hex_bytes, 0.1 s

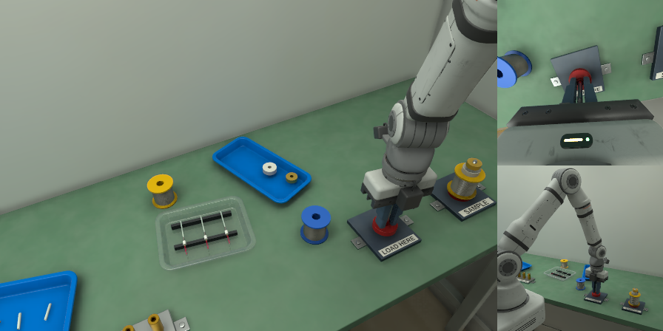R 233 567 451, 0 100 0, 97 0 26, 13. Base. Camera 608, -3 68 74, 100 5 0

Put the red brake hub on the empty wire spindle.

80280182F800800800EC5800800800
